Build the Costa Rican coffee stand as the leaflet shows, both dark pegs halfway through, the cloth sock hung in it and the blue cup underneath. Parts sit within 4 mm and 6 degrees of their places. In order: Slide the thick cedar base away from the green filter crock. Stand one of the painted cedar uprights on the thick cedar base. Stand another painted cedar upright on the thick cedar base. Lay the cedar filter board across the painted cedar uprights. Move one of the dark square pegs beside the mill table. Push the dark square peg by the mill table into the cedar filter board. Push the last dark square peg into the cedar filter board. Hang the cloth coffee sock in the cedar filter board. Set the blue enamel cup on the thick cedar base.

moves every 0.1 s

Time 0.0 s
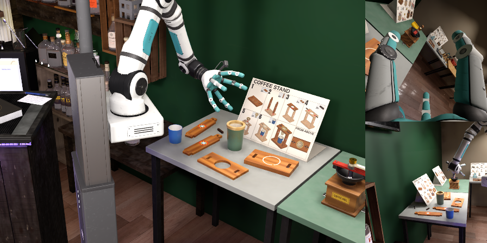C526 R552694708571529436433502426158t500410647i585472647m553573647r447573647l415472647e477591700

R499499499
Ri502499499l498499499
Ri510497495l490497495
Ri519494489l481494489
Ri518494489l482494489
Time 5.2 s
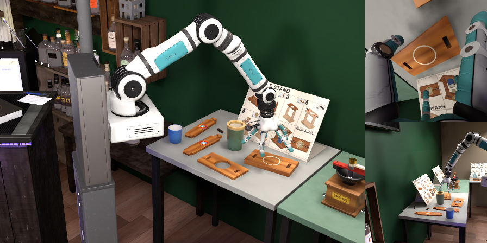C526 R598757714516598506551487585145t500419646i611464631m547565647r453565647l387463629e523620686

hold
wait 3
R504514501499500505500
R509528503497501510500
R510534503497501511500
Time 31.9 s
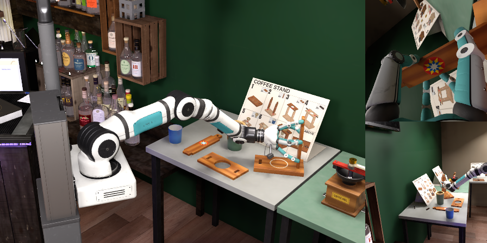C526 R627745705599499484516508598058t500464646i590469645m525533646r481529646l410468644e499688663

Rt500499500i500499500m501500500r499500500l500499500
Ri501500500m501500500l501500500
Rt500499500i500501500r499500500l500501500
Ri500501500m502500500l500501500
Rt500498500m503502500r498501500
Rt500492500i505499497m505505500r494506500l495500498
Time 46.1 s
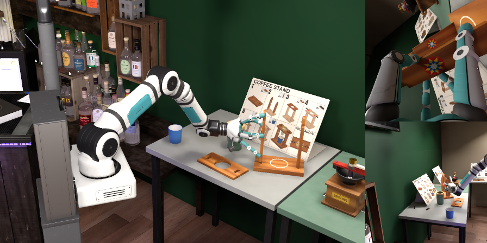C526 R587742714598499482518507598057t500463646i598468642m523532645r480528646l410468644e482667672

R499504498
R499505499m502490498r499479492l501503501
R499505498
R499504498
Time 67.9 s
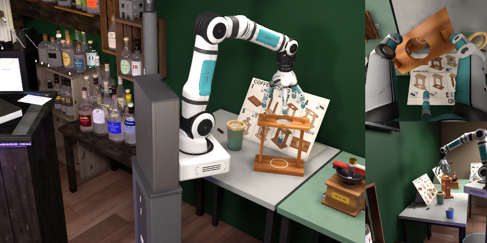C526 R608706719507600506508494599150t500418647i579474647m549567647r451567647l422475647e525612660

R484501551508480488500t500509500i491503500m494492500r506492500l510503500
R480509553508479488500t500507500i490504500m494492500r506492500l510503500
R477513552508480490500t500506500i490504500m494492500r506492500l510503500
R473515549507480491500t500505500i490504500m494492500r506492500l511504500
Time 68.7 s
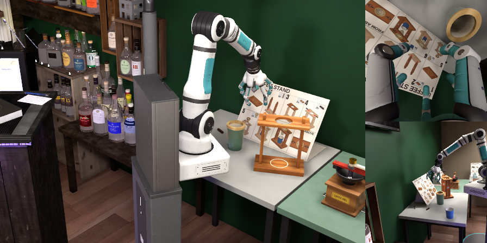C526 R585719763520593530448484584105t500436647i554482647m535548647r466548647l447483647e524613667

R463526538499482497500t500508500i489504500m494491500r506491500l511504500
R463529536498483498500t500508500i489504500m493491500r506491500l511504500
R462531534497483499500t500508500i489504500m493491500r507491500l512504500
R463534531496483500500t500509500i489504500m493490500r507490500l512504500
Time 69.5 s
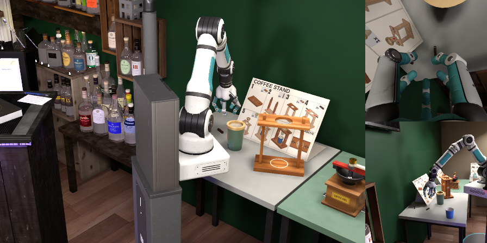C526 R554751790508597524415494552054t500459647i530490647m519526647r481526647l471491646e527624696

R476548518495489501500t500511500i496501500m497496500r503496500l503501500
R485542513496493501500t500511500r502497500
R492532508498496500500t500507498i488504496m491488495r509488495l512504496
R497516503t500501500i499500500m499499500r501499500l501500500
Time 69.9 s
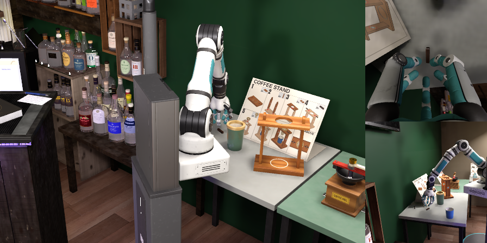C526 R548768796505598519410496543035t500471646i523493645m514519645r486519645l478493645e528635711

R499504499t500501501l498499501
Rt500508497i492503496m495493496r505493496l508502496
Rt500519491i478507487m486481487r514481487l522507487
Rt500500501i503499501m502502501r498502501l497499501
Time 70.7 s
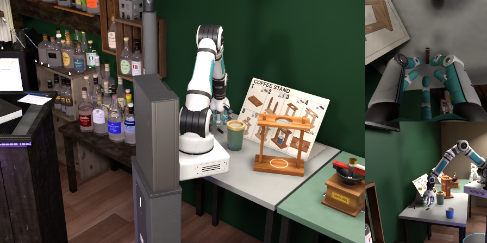C526 R548768795505598520410496543039t500472647i526491646m516522646r484522647l474491646e528635711

hold
hold
R500506502493500502500
R500514505487500504500
R500518506486499504500
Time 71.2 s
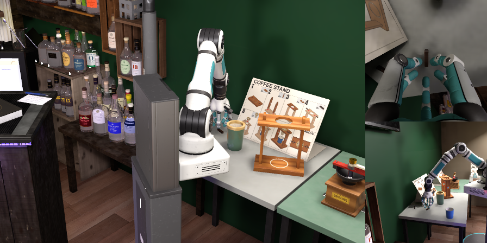C526 R548772797502600507410498543039t500472647i526491646m516522646r484522647l474491646e529640716

R500518503490499503500
R500516501495500502500
R500514499
R499507499
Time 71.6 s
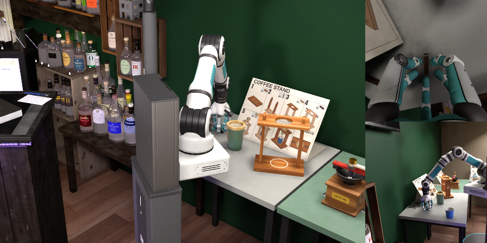C526 R548779797499600500410499543039t500472647i526491646m516522646r484522647l474491646e531649722

R499502499
hold
Rt500501500i499501500m499499500r501499500l501500500
Rt500504500i496502500m497496500r503496500l504502500
hold
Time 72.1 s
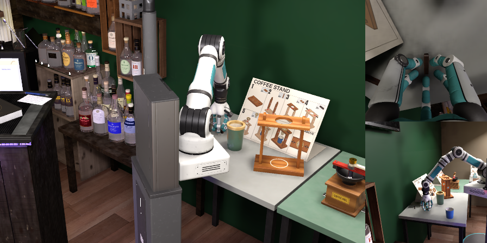C526 R548779797500600500410499543035t500474646i524492646m515520647r485520647l476492646e530649722

Rt500504500i496501500m497496500r503496500l504502500
Rt500504500i496501500m497496500r503496500l504501500
Rt500504500i496501500m497496500r503496500l504501500
Rt500504500i496501500m497496500r503496500l504501500
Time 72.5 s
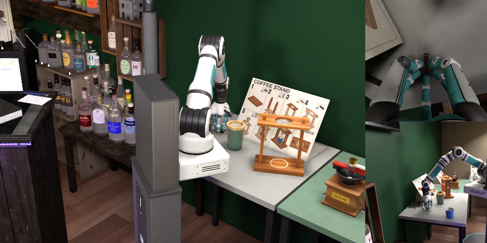C526 R548779798499600500410499543025t500479646i520493646m512516647r488516647l480493646e530649722

Rt500504500i496501500m497496500r503496500l504501500
Rt500499500i501500500m497496500r503496500l504501500
Ri501500500m497496500r501500500l504501500
Rm497496500l505502500
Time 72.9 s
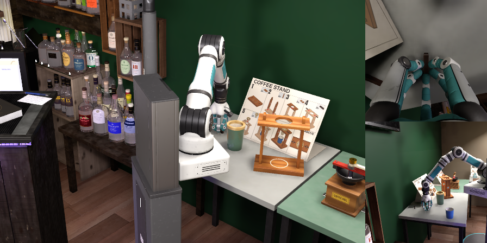C526 R547779798499600501410499543019t500479646i520494647m509511647r490513647l484495647e530649722

Rm497496500r499501500l505502500
Rm497496500l505502500
Rm497496500l505502500
Rt500502499i496501499m498497498r503497498l503501498
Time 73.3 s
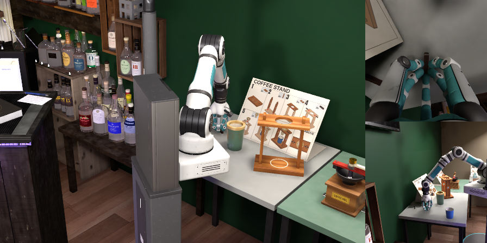C526 R547779798499600501410499543018t500478646i520494647m507509648r489514647l488496648e530649722

Rt500506497i491502496m495493494r506492495l508503494
Rt500509496i487504493m492489491r509489493l513504491
Rm491489491l513505492
Ri491501495m491492493r505493495l511507493
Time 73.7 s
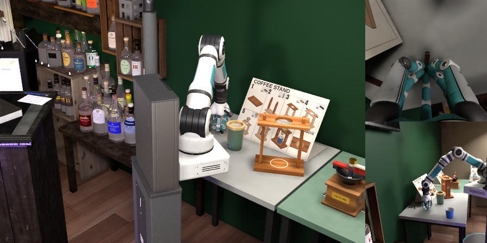C526 R547779798499600500410499543010t500482645i516497644m507507645r493509644l490494645e530649722

Ri491499496r504494496l510509493
Rl509509493
hold
Ri492499496r505494496
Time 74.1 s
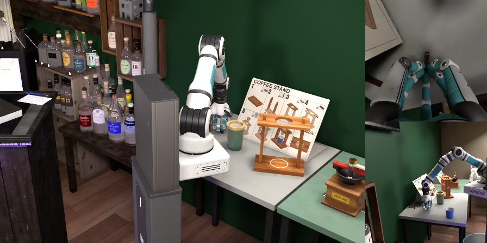C526 R547779798499600500410499543010t500483645i515497644m507507645r493509644l490494645e530649722

R500498498t500504498i493498497m491493494r504495496l508509494
R500490498t500503498i494497498m492495495r504496497l506509495
R501478498t500502499i496497499r503497498l505509496
R506462496501503499500t500502499m492496496l504508496
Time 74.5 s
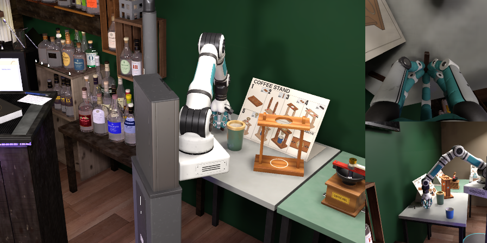C526 R548773797499600500410499544011t500482645i516497645m507507646r493510644l490495645e530646720

R513450492503508499500t500502499i496496499r502497498l504508497
R525447487506514499500m493497496r502498498l504508497
R535452484508519499500t500502499i496495499r501498499l504506497
R542457482508522498500i496497498l507500496
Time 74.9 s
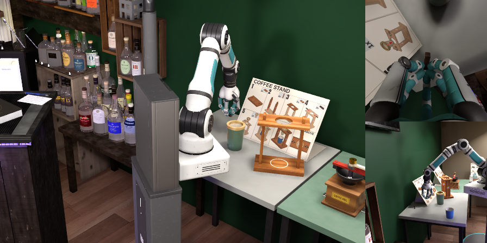C526 R561752792502599510423495563009t500481645i516496645m504505644r494510644l489499645e532633707

R545460480508523498500i496500498m498497498
R547463479508524498500l505500498
R547465478508524498500t500502499i496500498m498499499
R547467476508525499500t500503499
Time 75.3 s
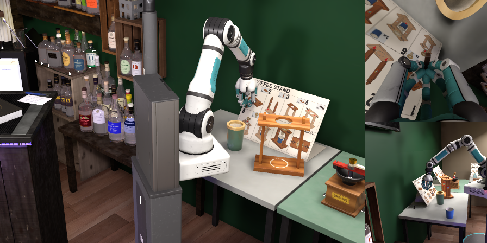C526 R582736784510597520450487585009t500481645i517496645m504504643r493510645l492497644e535624694

R548468474507525499500
R548470471506525500500
R547472469505525500500
R546474466504524500500
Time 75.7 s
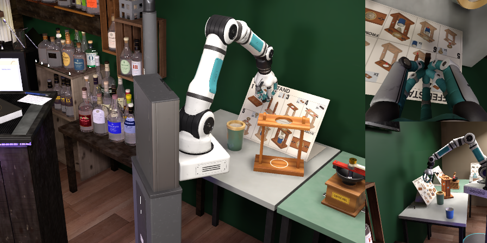C526 R603723772518595524485479597009t500482645i517497645m504504643r493510645l492497644e537620683

R545476463504524501500
R543478460503525501500
R541481457502526502500
R539483454502525503500
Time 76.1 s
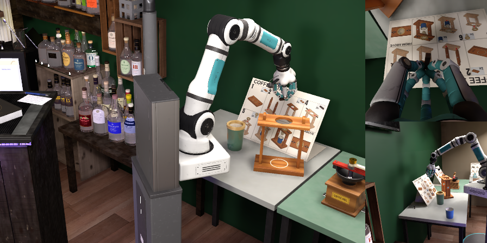C526 R623715754523595520523474594009t500482645i517497645m504504643r493510645l492497644e539618676

R537486451501525504500
R534489448500526504500
R530492445499526505500
R525495443498526506500
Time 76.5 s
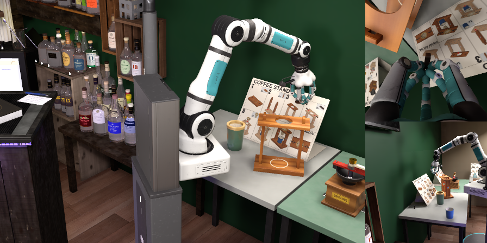C526 R637711731522597511558477578009t500482645i517497645m504504643r493510645l492497644e542618671

R521500441498526507500
R516505440497525508500
R511510442496524509500
R506515454496519508500
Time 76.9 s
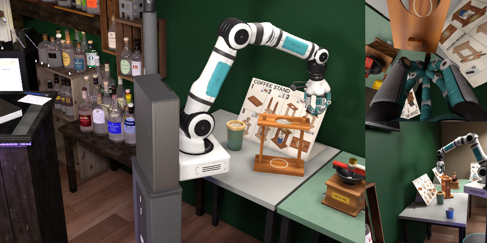C526 R643713709513599502583488555009t500482645i517497645m504504643r493510645l492497644e547619667

R502517468497512505500
R499511484498506503500
hold
R499499499
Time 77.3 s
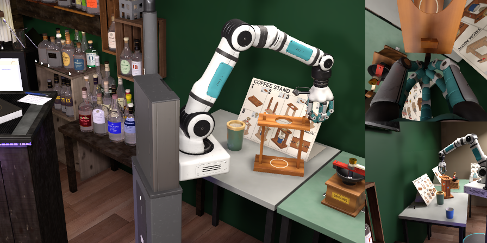C526 R644718700508600498589494545009t500482645i517497645m504504643r493510645l492497644e550620666

hold
hold
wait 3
R502495485504505493500
R504491470506510486500
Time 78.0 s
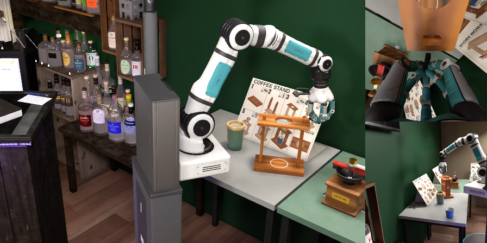C526 R645717697515599500591486540009t500482645i517497645m504504643r493510645l492497644e548619665

R496493459505508485500
R486500457502502487500
R478509459499498491500
R473516464496495495500
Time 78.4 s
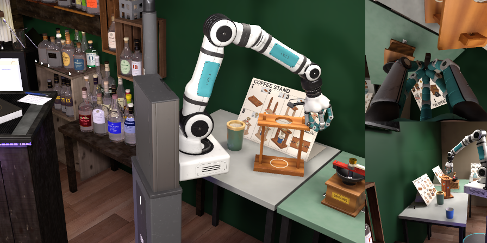C526 R639719679531595502588471538009t500482645i517497645m504504643r493510645l492497644e533613657

R470524471495492498500
R469529476494491501500
R470533482494491503500
R472537488495492505500
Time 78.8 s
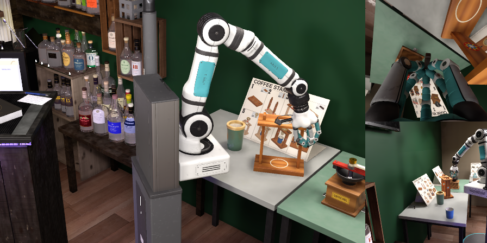C526 R626732670529596499582476552009t500482645i517497645m504504643r493510645l492497644e527612654

R476540493496494506500
R479543497497496506500
R483545501499499506500
R488546504500501505500
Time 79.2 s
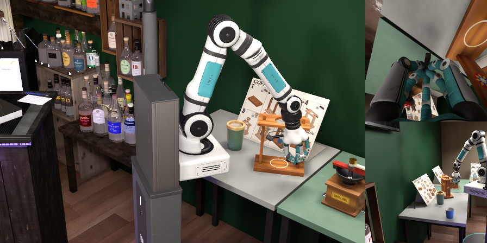C526 R618752669521598496582485556009t500482645i517497645m504504643r493510645l492497644e536614656

R493546505500502504500
R495546505500503503500
R497540503
R499531501501501500500
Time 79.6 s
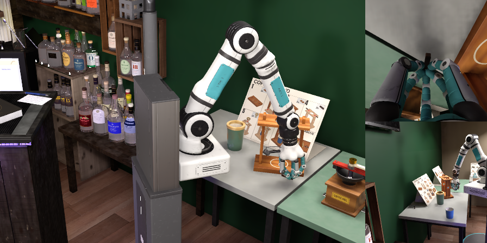C526 R616771671517598496584488553009t500482645i517497645m504504643r493510645l492497644e553621661

R500521500
R499514499
R499508499
R499504499
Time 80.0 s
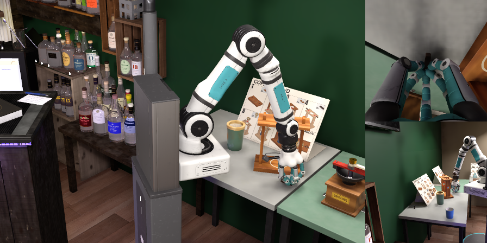C526 R616777671517598496584487553009t500482645i517497645m504504643r493510645l492497644e559625662

R500502499
hold
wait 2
Rt500502499i497499499m499500500r501498499l501501499
Rt500497500i502497500m504508502r497504500l493498501
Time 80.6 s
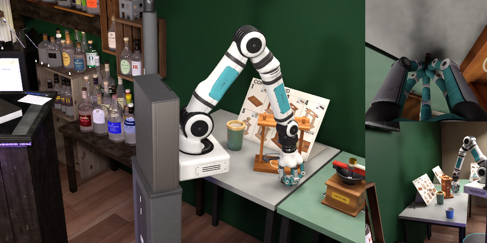C526 R616777671517598496584487553009t500482645i517497645m504504643r493510645l492497644e560625662

Rt500492501i508495501m510516503r492510501l484496502
Rt500491501i509495501m511518503r491511502l482495502
Rt500493501i509496502m509513502r493509502
Ri505498501
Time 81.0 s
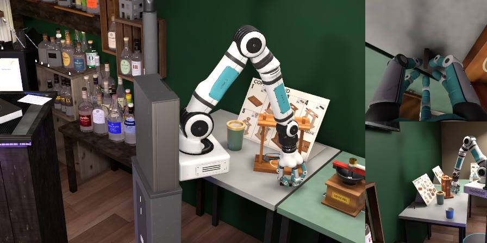C526 R616777671517598496584487553036t500473647i525492646m514520646r485521646l477492646e560625663

Rt500499500i502499500
hold
hold
hold
R499496499500501502500
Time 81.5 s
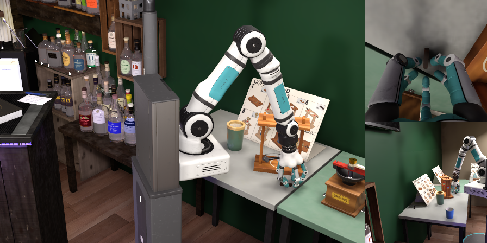C526 R616777671517598496584487553040t500472647i527491646m516523647r483523647l474491646e560625663

R497493499501503505500
R496492499503506509500
R495493500504508512500
R496495500503507510500
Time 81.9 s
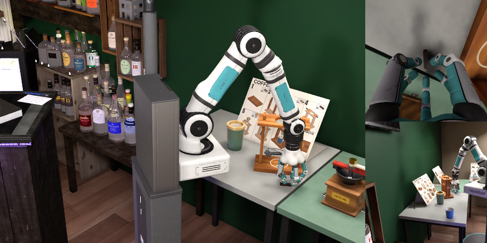C526 R615774671503600499590498545040t500472647i527491646m516523647r483523647l474491646e560625661

R498498500502503505500
hold
hold
hold
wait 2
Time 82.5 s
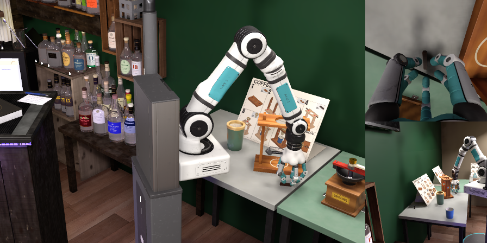C526 R614774671500600500590500543040t500472647i527491646m516523647r483523647l474491646e561625661

R499503498500498500500
R498508497500496500500
R499511498500497500500
R499511499
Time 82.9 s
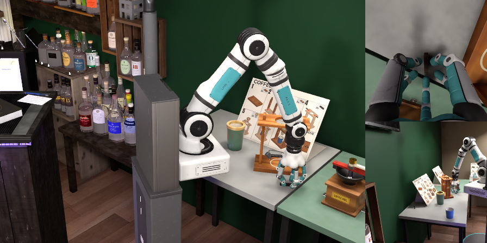C526 R614777671500600500588500547040t500472647i527491646m516523647r483523647l474491646e563627661

R499507499
R499502499
hold
Rt500501500i499500500m499499500r501499500l501500500
Rt500505500i496501500m497496500r503496500l504501500
hold
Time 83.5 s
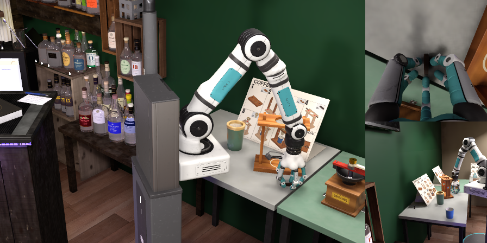C526 R614779671500600500588500547038t500473646i526491646m516522646r484521647l475492646e564628661

Rt500505500i496502500m497496500r503496500l504502500
Rt500505500i496502500m497496500r503496500l504502500
Ri496502500m497496500r503496500l504502500
Rt500505500i496501500m497496500r503496500l504501500
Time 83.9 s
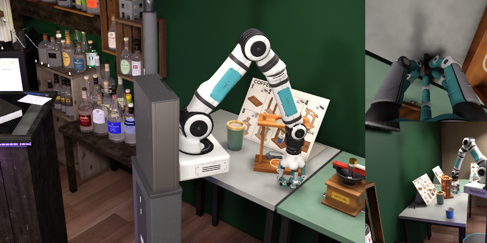C526 R614779671500600500588500547026t500479646i521493646m513517647r488517647l479494647e564628661

Rt500505500i496501500m497496500r503496500l505501500
Rt500499500i500499500m497496500r503496500l505501500
Rt500499500i500499500m497496500r500500499l505501500
Rm497496500r500501500l505502500
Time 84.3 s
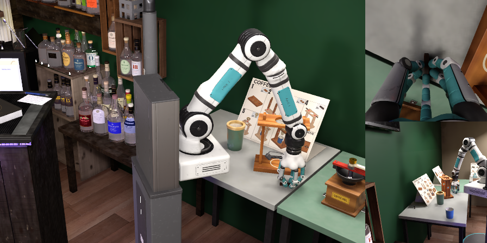C526 R614779671500600500588500547019t500480647i521493647m509513647r490514647l484495647e564628661

Rm497496500l505502500
Rm497496500l505502500
Rm497496500l505502500
Rt500503498i496501498m498497498r502497498l503501498
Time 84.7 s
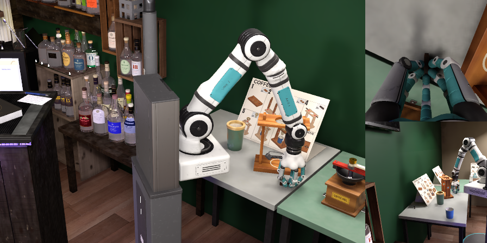C526 R614779671500600500588500547018t500480647i521493647m507510648r489515647l488496648e564627661

Rt500507497i491503496m495494495r505492496l508503495
Rt500510495i487504493m492489491r508489493l512504491
Ri488503494m491489491r507490494l513505491
Ri490499496r506492495l512507492
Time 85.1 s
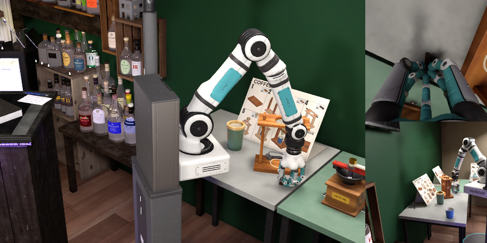C526 R614779671500600500588500547011t500484645i517498644m507508646r492511644l491495646e565628661

Ri491497497m490491493r505494496l510508493
Rl510509493
Ri491497496
hold
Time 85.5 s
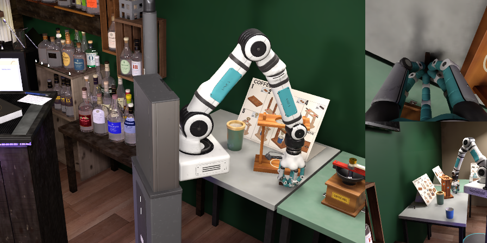C526 R614779671500600500588500547010t500484645i516498645m507507646r492510644l491495646e565628661

Rt500506497i492495496m490492492r504495496l509509493
R499496500t500505498i493494498m491494494r504496497l507509494
R499490500t500504499i495494499r503497498l506509495
R499483499t500503498m492495495r503498498l505509495
